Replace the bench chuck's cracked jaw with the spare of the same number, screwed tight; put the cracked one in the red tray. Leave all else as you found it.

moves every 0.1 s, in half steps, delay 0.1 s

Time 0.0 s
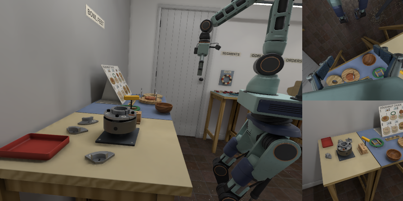C513 R576506467499600500468500405138e645395429

hold
R500502500
Re494488502
Re490478506
Re488472507
R500500500e488476507
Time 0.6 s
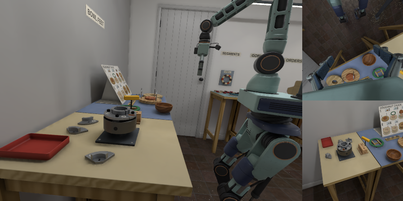C513 R576506467499600500468500405138e643392430

R500498500e493484505
hold
hold
hold
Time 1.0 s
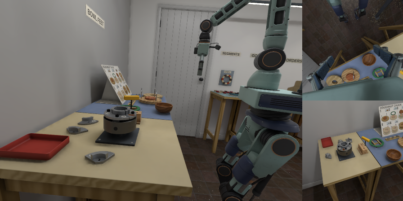C513 R576506467499600500468500405138e642390431

hold
R500500500 B501501500
B504504500
B510510500
B516516500
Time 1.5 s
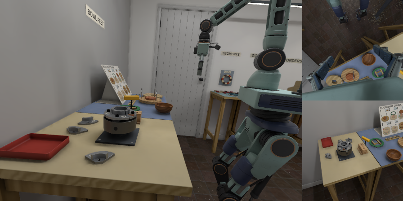C513 R573506465499600500468500405138e640390430

B522522500
B527527500
B530531500
B533533500
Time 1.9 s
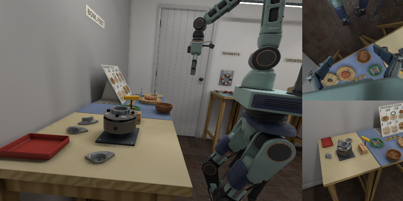C513 R560506459499600500468500405138e626390423

B534535500
B535535500
B533533500
B531531500
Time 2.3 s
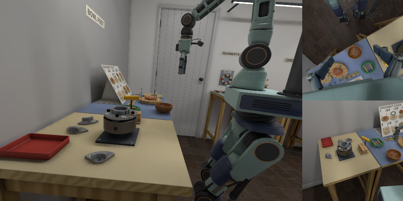C513 R538506448499600500468500405138e607390413

B529529500
B525525500
B519519500
B513514500
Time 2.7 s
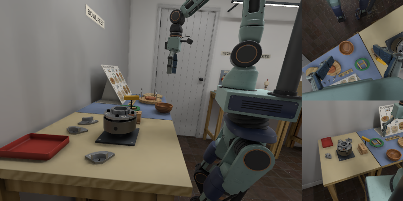C513 R526506442500600500468500405138e593390406

B507508500
hold
hold
hold
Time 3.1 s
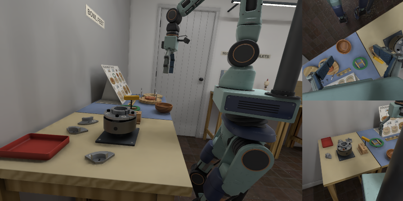C513 R524506441499600500468500405138e590390404

hold
hold
hold
R482510492500510500466
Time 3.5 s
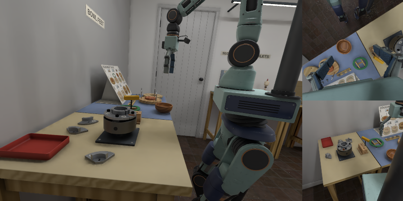C513 R524506441499600500468500405138e591390404

R460520482500520500500
R437532472500530500500
R421538465500538500500
R416542463500544500500
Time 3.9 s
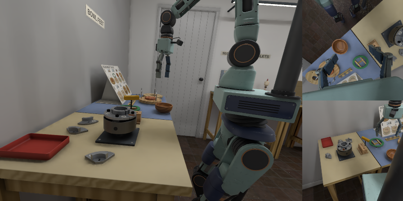C513 R512512435500600500448500414103e579391408

R413544462500544500500
R413544460501544502500
R412544458501546502500
R413542462499544503500
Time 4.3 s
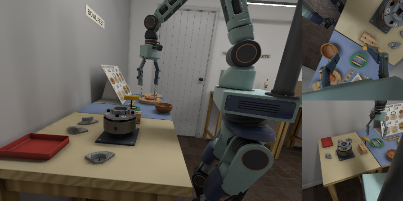C513 R493522426501600501423501437104e560398410

R417540465499542503500
R432532471501534502500
R452524476501524502500
R476512488499514503500
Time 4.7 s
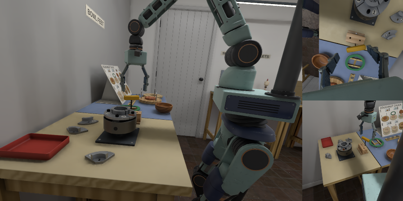C513 R478529420501600500409501458104e546405408

hold
hold
hold
hold
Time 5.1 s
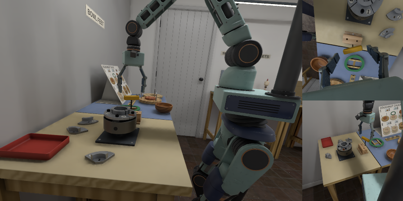C513 R477529419500600500408500461104e546405408

hold
R499510503
R499522503500502500500
R499532503
R500536500
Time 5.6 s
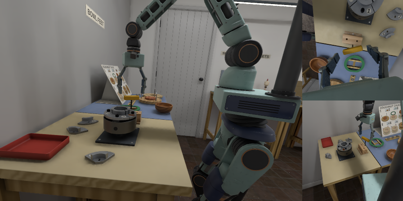C513 R477533420500600500408500461104e543407409

R500532500
R500524500
R500512500
hold
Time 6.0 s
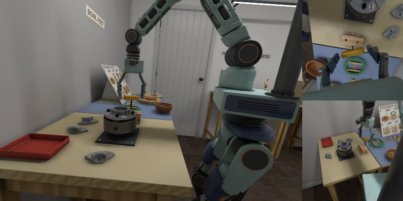C513 R477539420500600500408500461104e540409409

hold
R500500500500500500460
R500500500500500500460
R500500500500500500460
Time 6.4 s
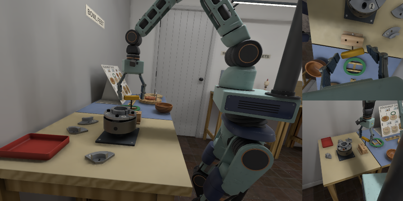C513 R477539420500600500408500461093e540409409

R500500500500500500460
R500500500500500500460
R500500500500500500490
R500496500500500500490
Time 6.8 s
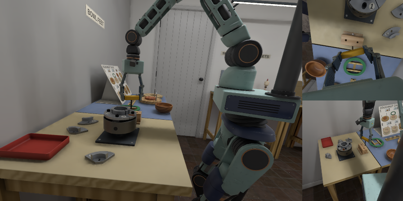C513 R477539420500600500408500461079e540409409

R500476500500500500490
R500450500
R500422500
R500404496500506500500
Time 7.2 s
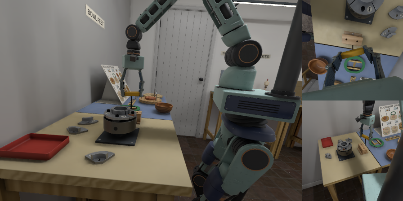C513 R477529420500600500408500461078e546405408

R506416472502538499500
R511440446502570499500
R513462430502588499500
R513474426500598500500
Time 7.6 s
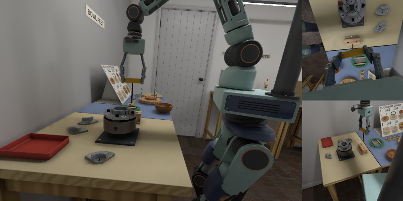C513 R479514410500600501400500506078e554400401

R513480426499600498500
R513478426500602500500
R514480423500602500500
R514482428500594500500
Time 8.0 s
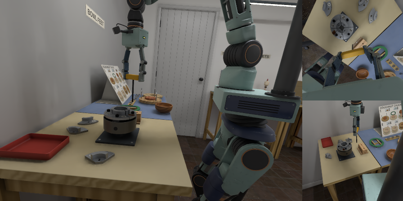C513 R482510393500600500432500574078e559398393

R510490449500568500500
R504498468500544500500
R503502481500530500500
R503500480498528501500
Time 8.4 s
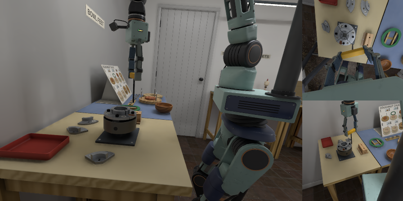C513 R483509384500600500468500595078e561397390

R504500479500528500500
R504502479500528500500e505504465
R504504479499528498500e507510432
R507508474499530498500e510520408
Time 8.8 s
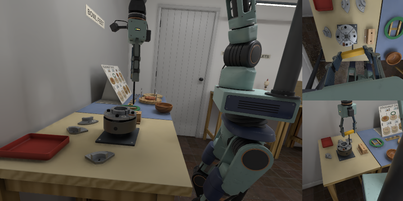C513 R484509380501600499487501599078e562399382

R505514474502532499500e510530397
R501512482503524501500e509526421
R500504494503512501500e505512464
R501498502
